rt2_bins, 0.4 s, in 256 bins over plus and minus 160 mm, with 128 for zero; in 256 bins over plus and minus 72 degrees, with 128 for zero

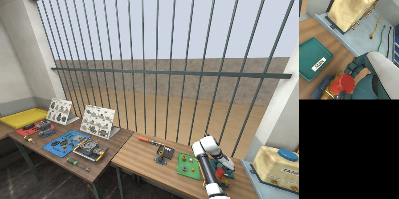R 476 -475 122, 1 0 -100, -28 -96 0, 35, tips 15 21 124, 24 71 125, 6 71 125, -10 43 56, -22 42 51. Base. Camera 89 -12 735, 93 -7 -35, -7 -100 0

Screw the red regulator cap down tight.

0 128 128 128 128 128 183 119 127 120 129 128 137 128 128 137 129 128 127 131 128 127 130 128 128 128
